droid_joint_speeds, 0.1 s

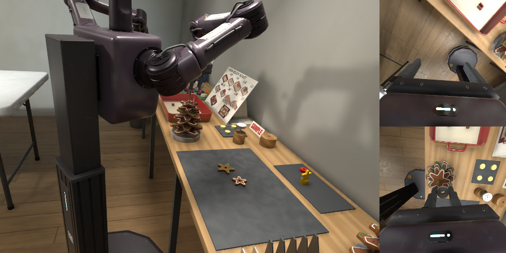R joints 125 18 -105 103 -68 29 -72, 443 20 264, 5 17 -98, 95 -33 0, 29. L joints -1 129 2 117 -71 34 126, 384 403 255, 0 0 -100, 5 -100 0, 110. Torso joints 765. Base. Camera -368 -758 555, 66 64 -40, 72 -68 10

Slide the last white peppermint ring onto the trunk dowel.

[-0.04, -0.21, 0.08, -0.06, 0.01, -0.03, 0.17, 0.78, 0.01, -0.01, -0.01, -0.01, 0.00, 0.00, -0.01, 0.00, 0.000, 0.000, 0.000, 0.00]
